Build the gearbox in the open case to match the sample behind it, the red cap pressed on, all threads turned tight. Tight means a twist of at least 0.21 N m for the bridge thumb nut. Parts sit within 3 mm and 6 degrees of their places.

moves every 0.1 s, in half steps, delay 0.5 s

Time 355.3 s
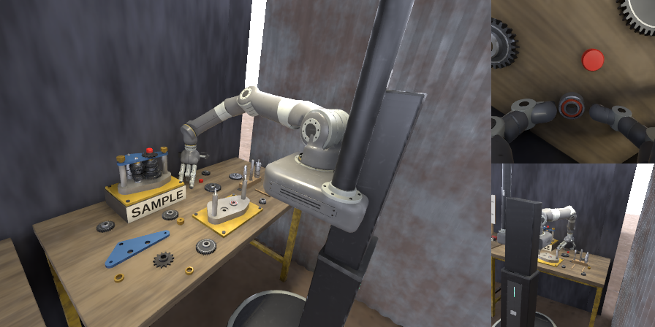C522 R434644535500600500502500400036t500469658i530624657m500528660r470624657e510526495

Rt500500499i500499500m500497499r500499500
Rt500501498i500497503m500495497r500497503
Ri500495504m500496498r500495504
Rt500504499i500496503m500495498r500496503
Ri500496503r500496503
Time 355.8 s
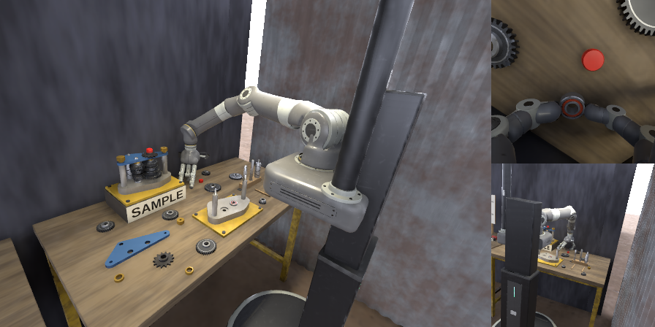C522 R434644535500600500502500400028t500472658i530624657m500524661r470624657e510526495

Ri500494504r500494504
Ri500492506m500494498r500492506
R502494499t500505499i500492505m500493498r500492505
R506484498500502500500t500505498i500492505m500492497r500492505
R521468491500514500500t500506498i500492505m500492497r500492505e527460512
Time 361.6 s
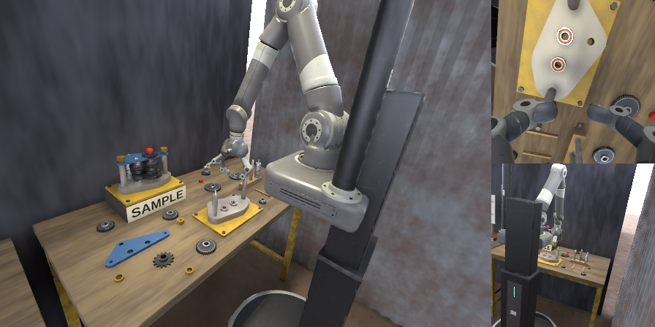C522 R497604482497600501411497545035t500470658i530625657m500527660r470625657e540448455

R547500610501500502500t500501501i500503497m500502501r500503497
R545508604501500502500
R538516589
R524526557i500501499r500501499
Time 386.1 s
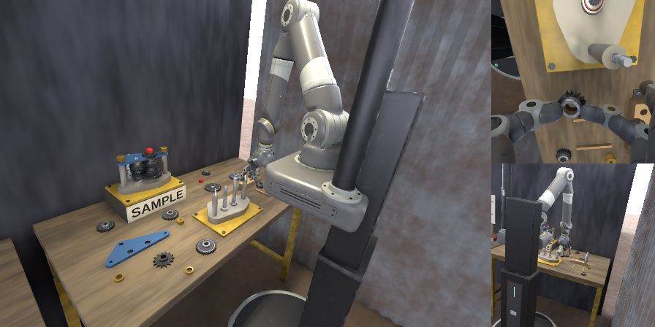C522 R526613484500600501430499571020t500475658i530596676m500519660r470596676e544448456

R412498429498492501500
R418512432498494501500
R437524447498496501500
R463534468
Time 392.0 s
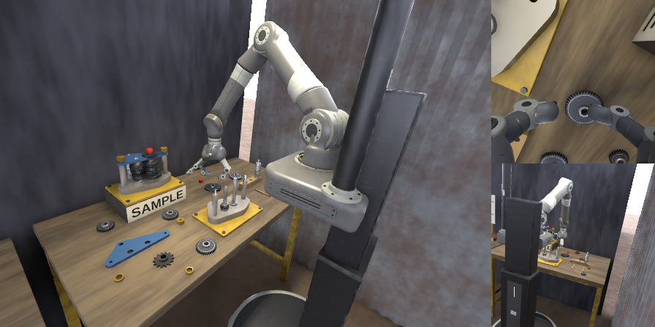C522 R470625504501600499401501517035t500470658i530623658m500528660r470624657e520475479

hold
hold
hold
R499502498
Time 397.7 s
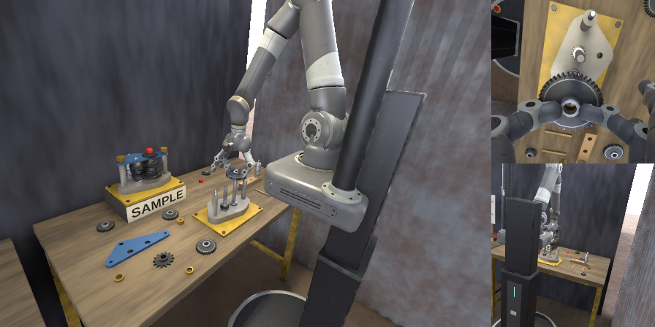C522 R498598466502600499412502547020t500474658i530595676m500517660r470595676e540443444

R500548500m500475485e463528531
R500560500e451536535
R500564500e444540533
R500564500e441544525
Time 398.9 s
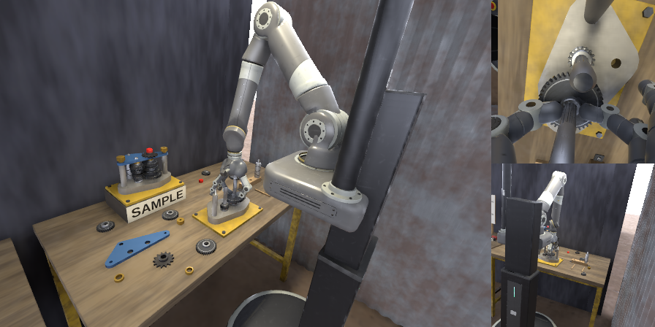C522 R498628466505600497412506547020t500475658i530595676m500518661r470595676e515463462

Rt500509495m500486493
Rt500501500m500499500
Rt500498500m500501500
Rt500497499m500503500
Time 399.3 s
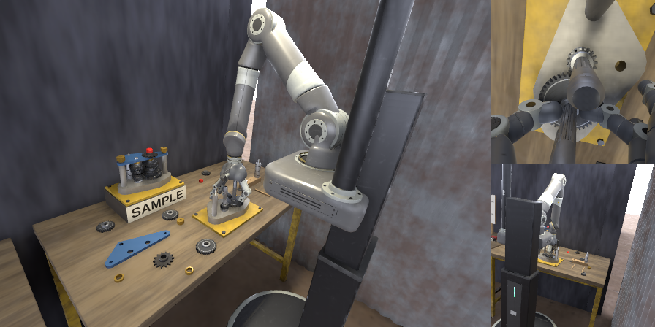C522 R498630466504600497412505547020t500475658i530595676m500517660r470595676e514464462

Rt500496499m500505500
Rt500493500i500508496m500510500r500509496
Rt500497500i500517491r500517491
R500498500t500499500i500523486r500520488
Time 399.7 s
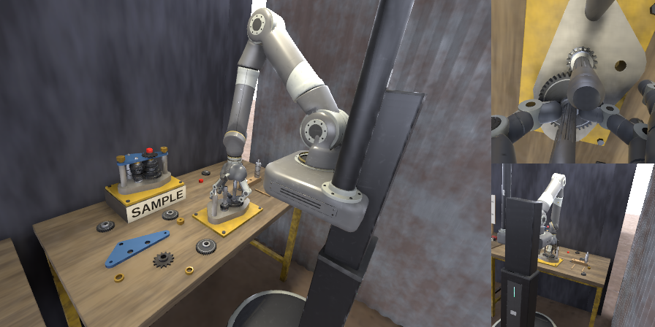C522 R498630466504600497412505547020t500474659i530595676m500517660r470595676e514464462

R500492500i500520487r500519487
R501480502498502501500t500501500i500511492r500513490
R504460505498506501500i500507493r500509492
R510442513500512500500i500504496r500505495
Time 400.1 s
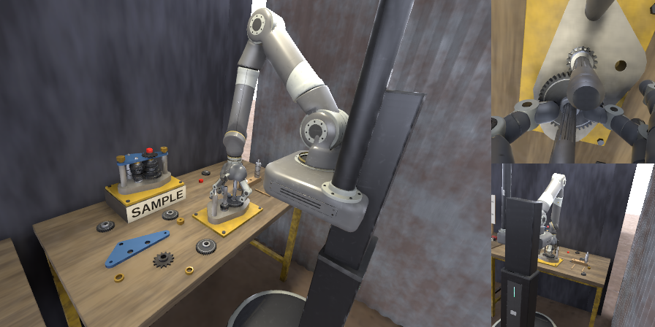C522 R498630466504600497412505547033t500469658i530602673m500525660r470602673e514464462

R525426529500524500500i500504496
R542424548500534500500r500502498
R561440567500536500500
R574462577500534500500r500501500
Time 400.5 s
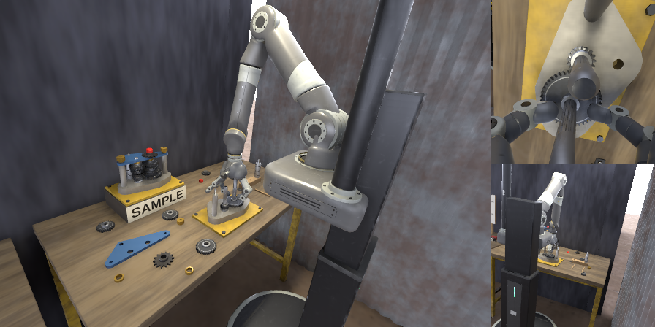C522 R498625467504600497413505549035t500470658i530620661m500528660r470621660e519460461

R582484578500532500500
R588504576500530500500
R590520572501526502500
R591530569503524500500
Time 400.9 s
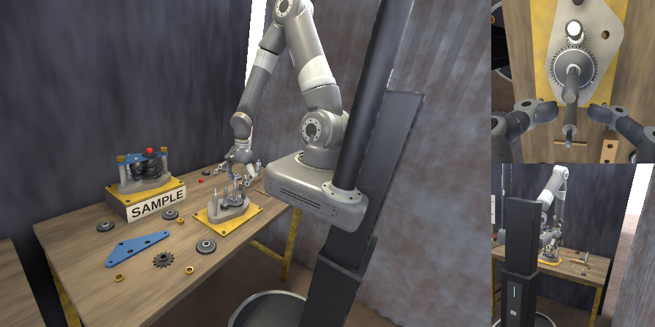C522 R507610477503600497426504567035t500470658i530624657m500528660r470624657e538450458

R593534562502524499500
R593536562503522500500
R592540561504522499500
R592544561504522499500
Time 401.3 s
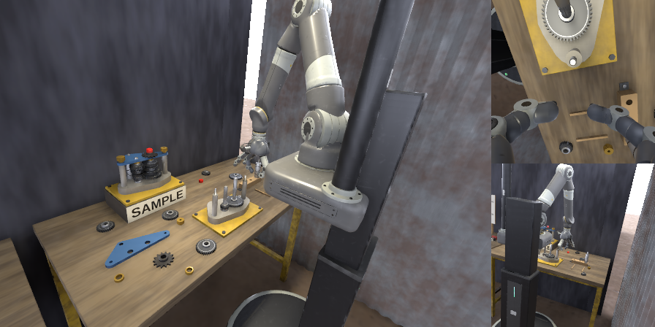C522 R526610493501600497443503582035t500470658i530624657m500528660r470625657e551450464

R588546559503522500500
R588548556503522500500
R583552552503520498500
R567554544502516499500
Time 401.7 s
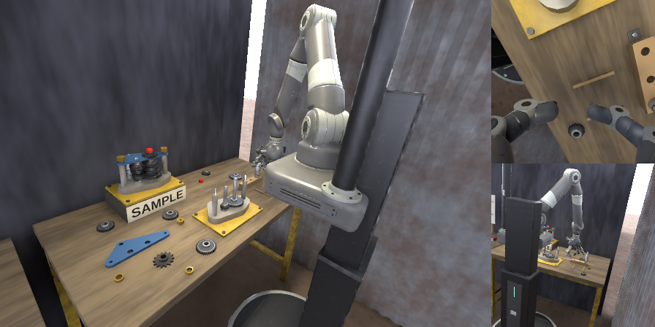C522 R547618507500600498459502591035t500470658i530624657m500528660r470625657e560457475

R539548528502510499500
R520536513
R505518504503502500500
hold
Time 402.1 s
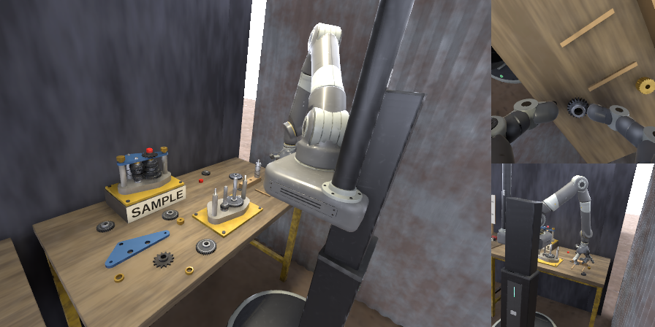C522 R567629520500600499475501597035t500470658i530624657m500528660r470625657e572468486

R500500500502500499500
hold
hold
R499508498
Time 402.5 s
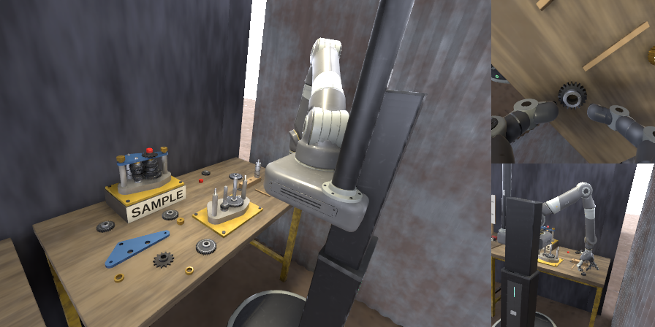C522 R573638524500600499480501598035t500470658i530624657m500528660r470625657e576475492

R500518500
R498522501
R498520501m500499500
R498516501t500503499i500499502m500495498r500499501
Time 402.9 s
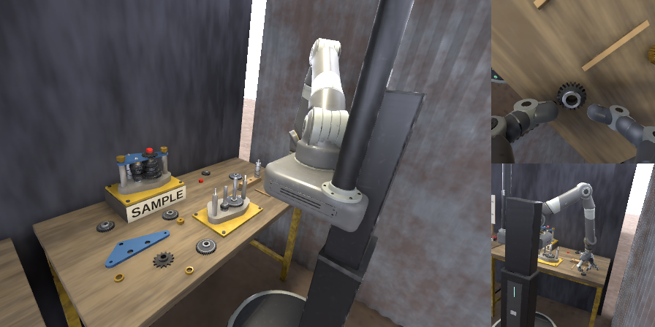C522 R573638524500600500480500598035t500470658i530624657m500528660r470625657e575475492

R498512501t500501500i500501500m500499500r500500499
R499508498t500504498i500498502m500494497r500498501
Rt500501500i500501499m500501500r500501499
Rr500505496
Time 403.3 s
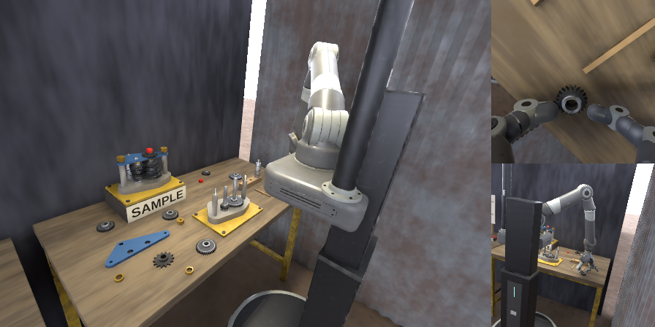C522 R573642524500600499480501598035t500470658i530624657m500528660r470625657e575479494

Rt500502501i500503497m500498502r500505495
Rt500504500r500503497
Rt500505500
Rt500499500m500495500
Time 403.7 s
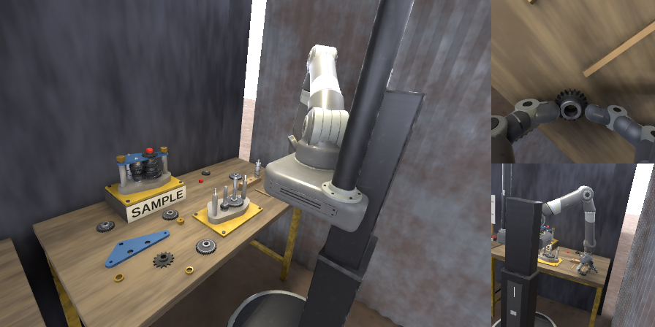C522 R573644524500600500480500598028t500472657i530622660m500523658r470620661e574480495

Rt500501499m500496498
Rt500505497i500501499m500489495r500495505
Rt500511495i500497502m500484491r500493506
Rt500512494i500493505m500482490r500493506
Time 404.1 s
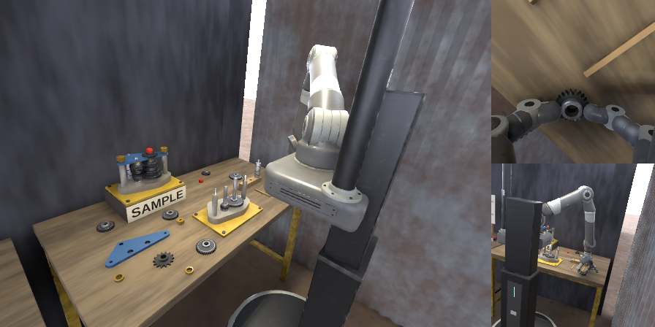C522 R573644524500600500480500598025t500475658i530621660m500522660r470625657e574480495

Rt500513494i500493505m500482490r500492506
Ri500496503r500492506
Ri500499501m500481491r500492506
Rt500512495r500492505
Rr500492505
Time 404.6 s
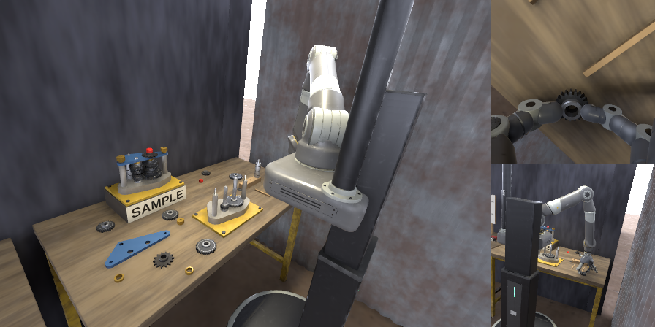C522 R573644524500600500480500598021t500475657i530614666m500520659r470619662e574480495

R500500500i500499500m500481490r500492505
R500494500i500499500r500492505
R499486498
R492468493t500512494i500496502r500496502
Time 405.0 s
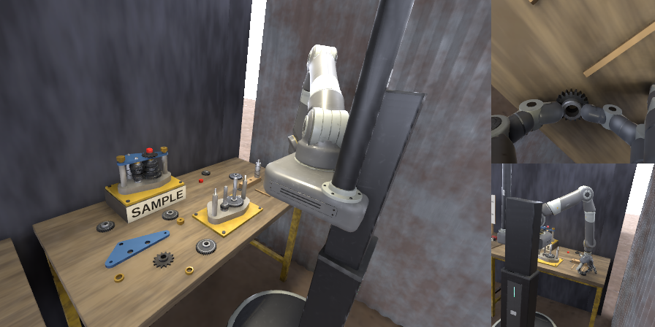C522 R573644524500600500480500598021t500476657i530608670m500520660r470610668e575480495

R482450483i500493504
R463436465500496500500
R445430449500494500500i500495503r500498500
R434432440500490500500
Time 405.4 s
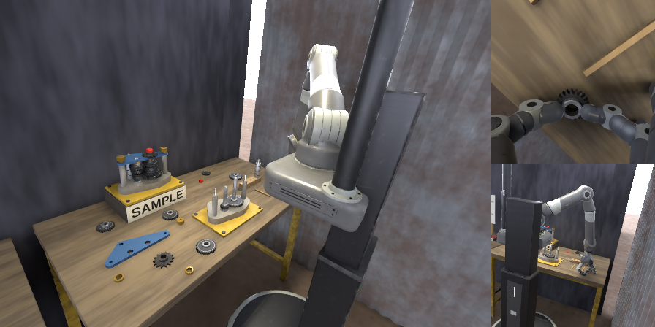C522 R573642524500600500480500598020t500476658i530607670m500519660r470601674e574479494

R427438438500486500500i500498501r500497501
R425442434497486500500r500497501
R425444434497484500500
R422446434498484501500
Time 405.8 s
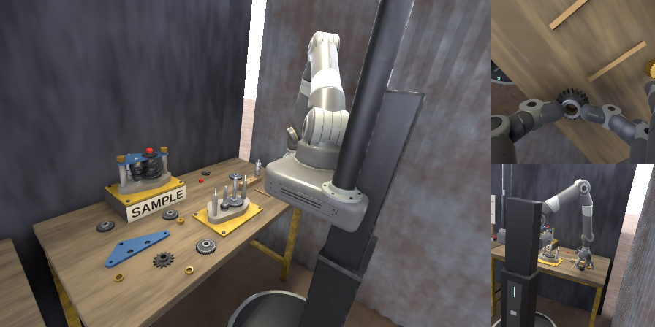C522 R565629517500600500477500597020t500476658i530601674m500519660r470599675e569466485

R420448432498484501500
R420450432499484498500
R419452434497484500500
R416456433498482501500
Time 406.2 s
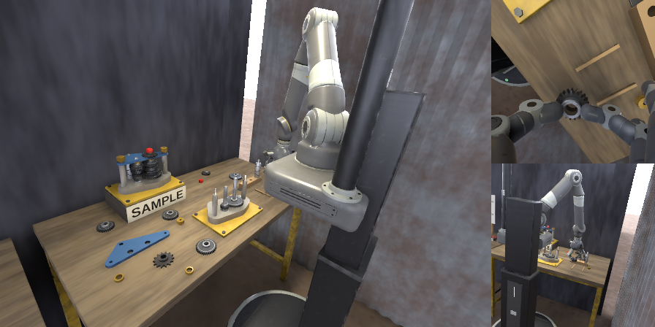C522 R548616502500600501467499594020t500476658i530599675m500519660r470595676e558453470

R418458432498484501500
R415464429498484501500
R412472429498484501500
R410482428497484500500
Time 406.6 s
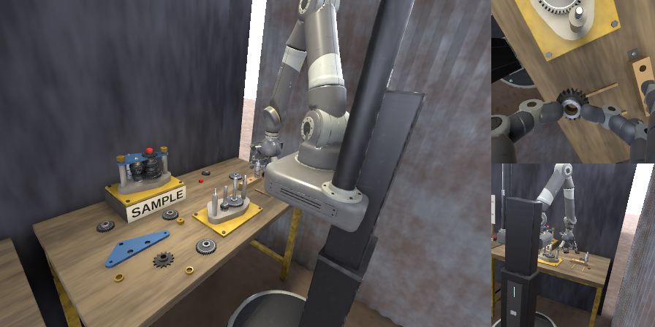C522 R530604487501600501455500589020t500476658i530599675m500519660r470595676e551444453

R409490431497484500500e476504488
R416504433498486501500e468510504
R425518442498488501500e455514514
R450530461498490501500e452518519
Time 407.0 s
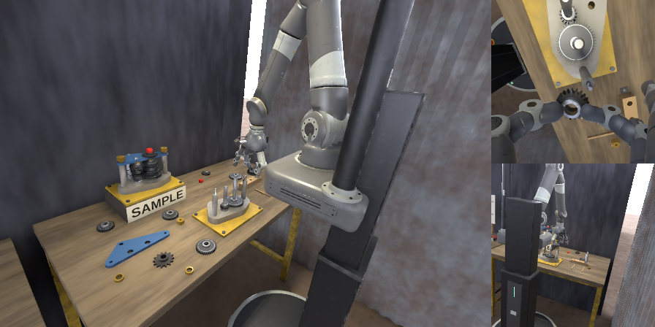C522 R511596471500600501444499583020t500476658i530599675m500519660r470595676e547440440

R473532481
R490520493498498504500
hold
R503500500
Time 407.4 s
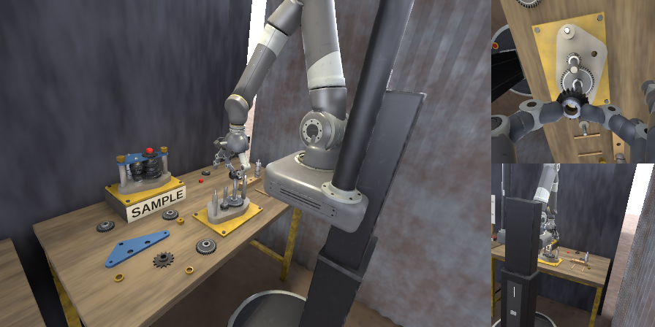C522 R493597457501600501435500576020t500476658i530599675m500519660r470595676e539442439

R500500500500500500500
R500500500
R500500500499500498500
R501502502494500495500t500513492i500499500m500482491
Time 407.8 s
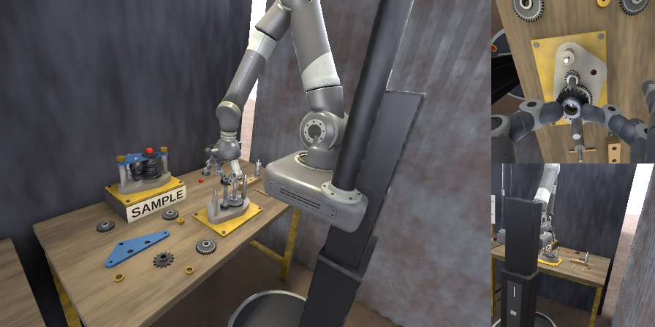C522 R489601454500600500433500574020t500476658i530599675m500519660r470595676e534445442

R500508503490500490500
R497514502487500487500
R498518501486500488500i500497501
R498516501492500493500
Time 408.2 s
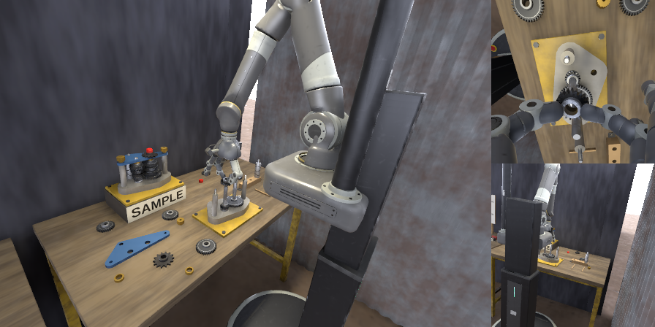C522 R489601454500600500433501574020t500476658i530599675m500519660r470595676e533445442

R501516502
R500522500
R500532500
R500546500
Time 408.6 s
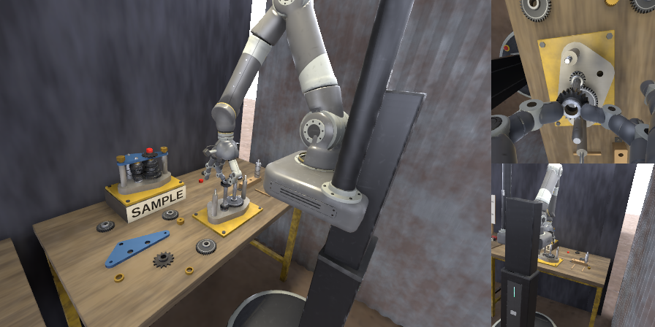C522 R489604454509599490434513574020t500476658i530597675m500519660r470595676e530449450

R500556500
R500560500
R500556500
R500540500
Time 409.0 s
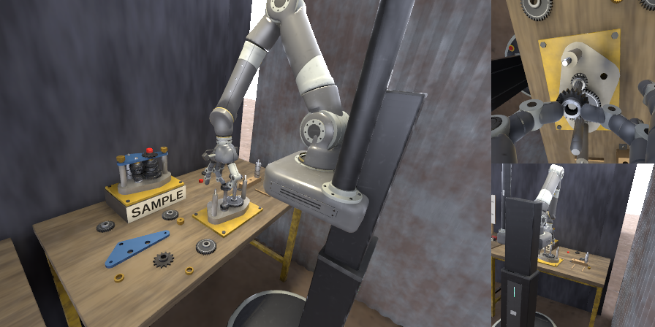C522 R489610454510599490434514574020t500476658i530595676m500519660r470595676e525453453

R502524499
R502510499
hold
hold
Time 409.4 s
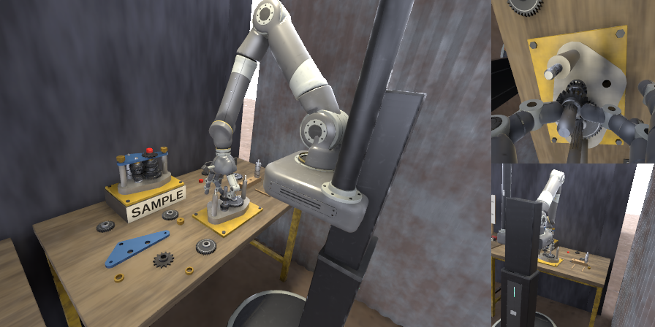C522 R489623454510599489434515574020t500476658i530595676m500519660r470595676e515461458

R500500500t500510495m500486494
Rt500503498m500495498
Rt500499500m500501500
R500500500t500498500m500502500
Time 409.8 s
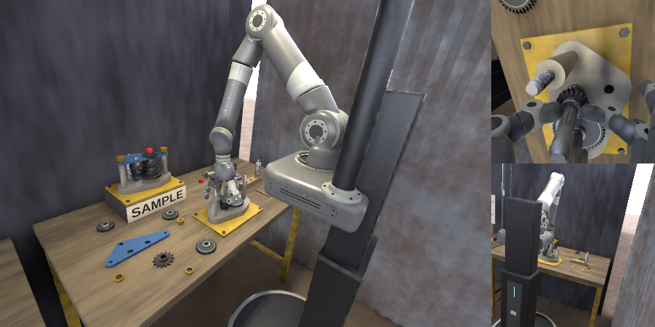C522 R489626454510599490434514574020t500476658i530595676m500519660r470595676e512463459

Rt500496500m500504500
Rt500495500m500505500
Rt500495500i500514492m500507500r500514493
R500498500t500497500i500517491m500505500r500517491
R500492500i500517490r500521488
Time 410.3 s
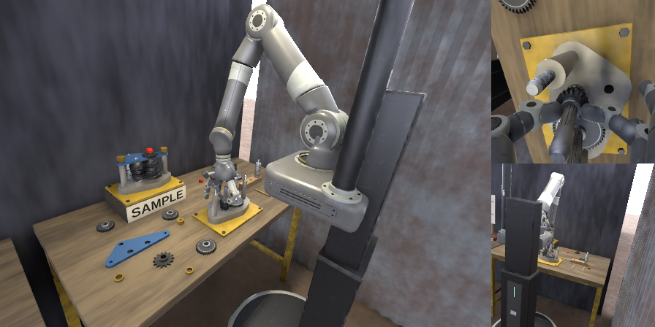C522 R489626454510599490434514574022t500475658i530595676m500520660r470595676e512463459

R501482502i500515490r500518488
R502462503i500514490r500513490
R504440509r500508493
R508422524i500506495
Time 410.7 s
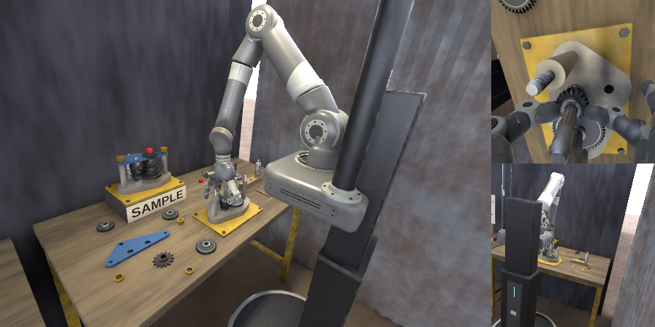C522 R489626454510599490434514574033t500470658i530605671m500526660r470605671e513463459

R508414544
R501428570501500502500i500502498
R492450592502500503500i500501499m500501500
R492478607502500503500
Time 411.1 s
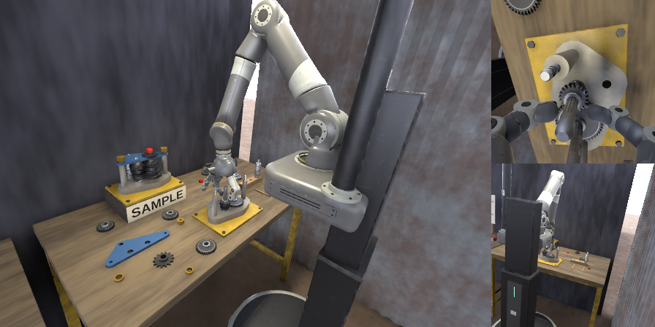C522 R490618455509599490434514574035t500470658i530622660m500527660r470622659e519457456

R496502616504500502500
R503520616504498502500
R509532614505498504500e504538565
R512538611505498504500
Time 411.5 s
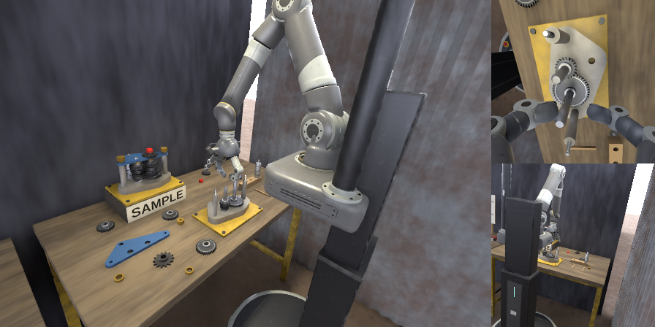C522 R490602470507599492433511574035t500470658i530624657m500528660r470624657e533450454

R512540611505496504500
R512542611505496504500
R513544609505498504500
R513546609506496505500
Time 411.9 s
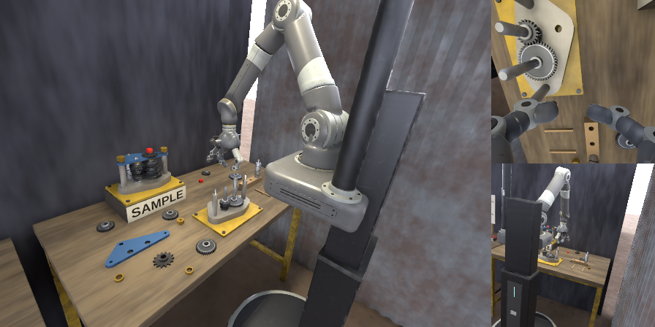C522 R490605495506600494433508573036t500470658i530624657m500528660r470624657e534456466

R512548607506496505500
R512550607505496504500
R512552604505496504500
R511556597
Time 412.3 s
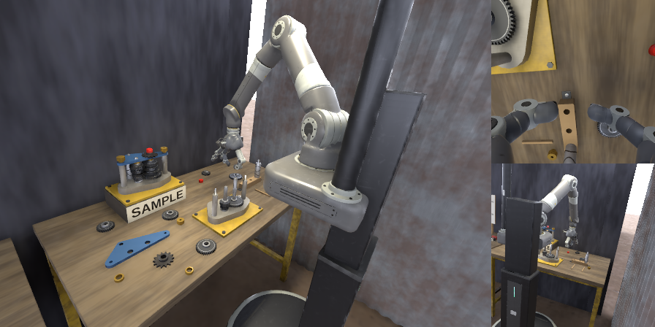C522 R493615520504600496431505572036t500470658i530624657m500528660r470624657e535468481

R510556585504498502500
R505550556
R501540527
R499520508
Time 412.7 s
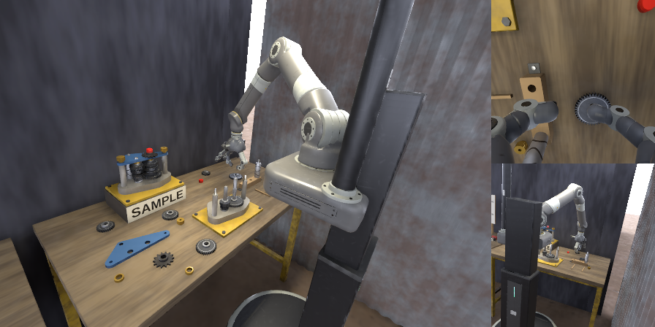C522 R496626544501600499428502570036t500470658i530624657m500528660r470624657e537483493

hold
hold
R500500500
R500502500500496500500
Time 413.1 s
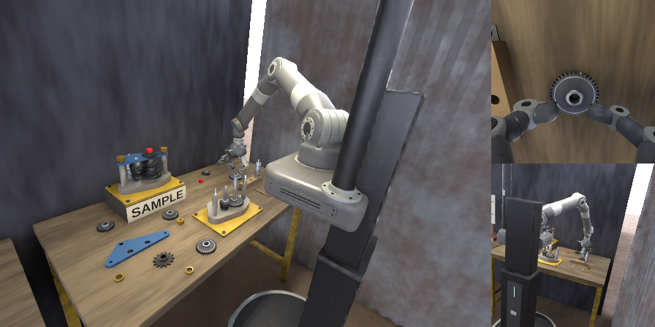C522 R498637557501600499428501569036t500470658i530624657m500528660r470624657e537497501

R498512501500486500500
R497520500501478502500
R499522498500484503500
R499520498498494501500t500501500m500499500
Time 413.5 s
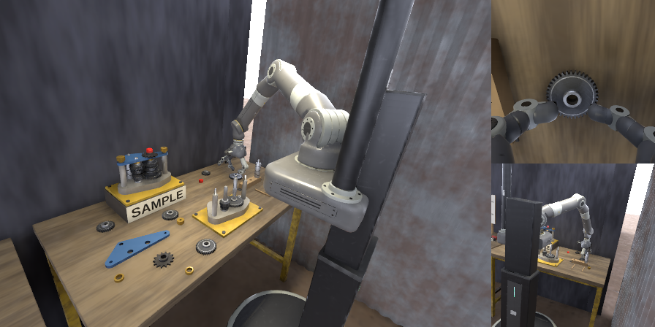C522 R498637557500600500428500569036t500470658i530624657m500528660r470624657e537497501

R498518501500498500500t500504499i500498502m500494498r500498502
R500514500t500501500i500501500m500499500r500501500
Rt500505498i500497503m500493497r500497502
R500500500t500500501i500501499m500501501r500501499
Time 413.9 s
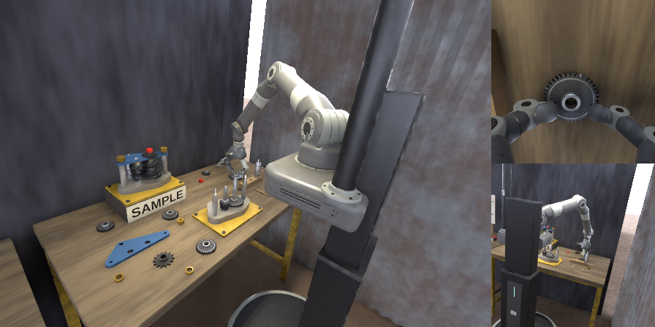C522 R498641557500600500420500560036t500470658i530624657m500528660r470624657e538500502

Rm500500501
Rt500498501m500497502
hold
Rm500495500
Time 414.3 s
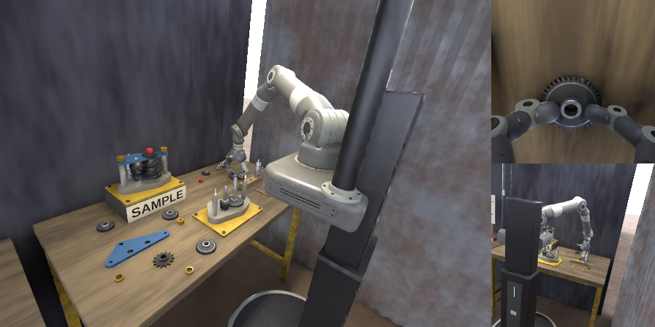C522 R498644557500600500419500559030t500472657i530624657m500525659r470624657e538503503

Rm500495500
Rm500498500
Rt500508497i500500499m500489495r500501499
Rt500515493i500497503m500480488r500497502
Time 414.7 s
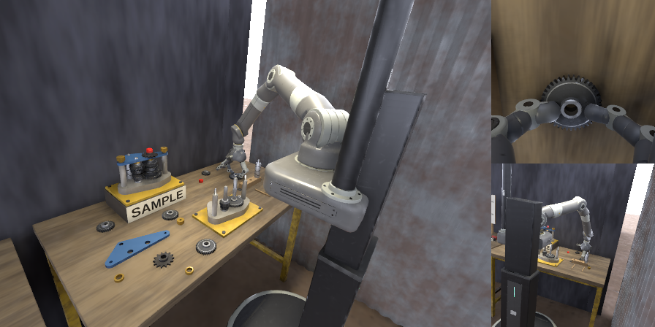C522 R497644557500600500419500559028t500471658i530623659m500522660r470622660e538502503

Rt500519491i500493506m500474483r500494505
Ri500492506r500492506
Rt500518492i500492506m500474484r500494504
Ri500493505r500496503
Ri500493504r500499501
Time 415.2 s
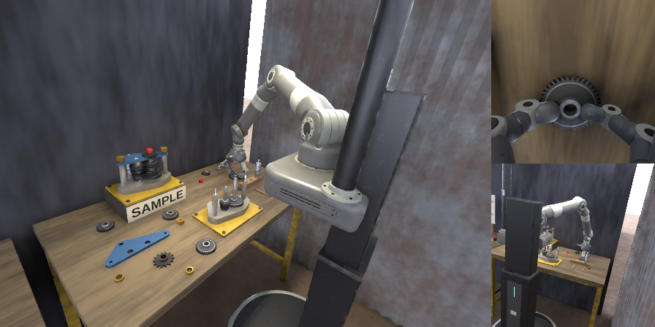C522 R497644557500600500419500559022t500473657i530620661m500518659r470620661e538503503

Ri500494504m500473483
R500496500i500495503
R499490498i500494503
R499472488
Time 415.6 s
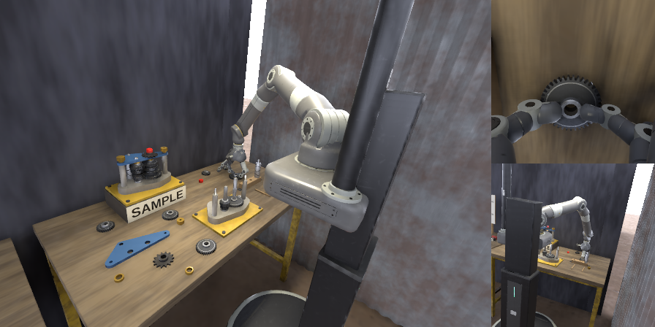C522 R498644557500600500419500559021t500475657i530612668m500518660r470607671e538503503

R500450470
R500434444t500518489i500495502m500474483r500499500e512424470
R501430416
R502428400i500495502r500499500
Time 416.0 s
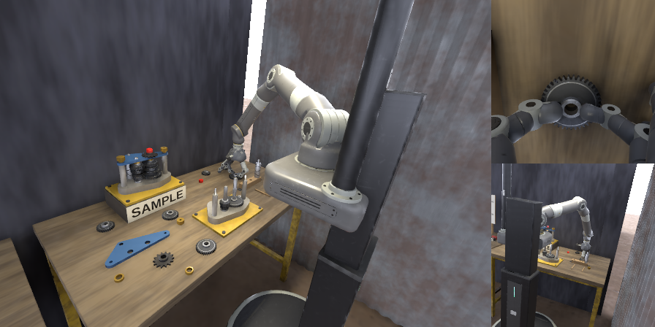C522 R498643557500600500419500559020t500475658i530604672m500518660r470609670e538502503

R501430393499502498500i500496502m500475484r500495503
R502434390r500493504
R502438390
R500438389497502500500
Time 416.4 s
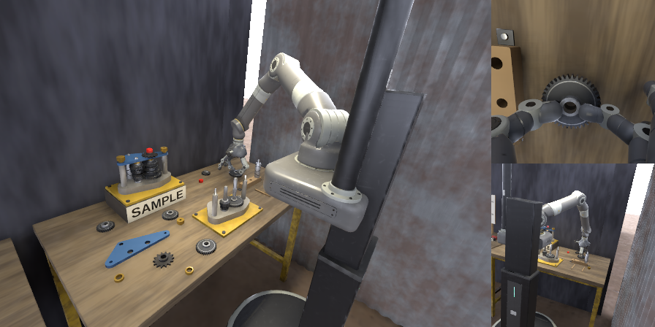C522 R497631545499600501419499559020t500474659i530598675m500517660r470607671e540486496

R500438389r500497501
R502442388
R502444388
R501446386r500497501
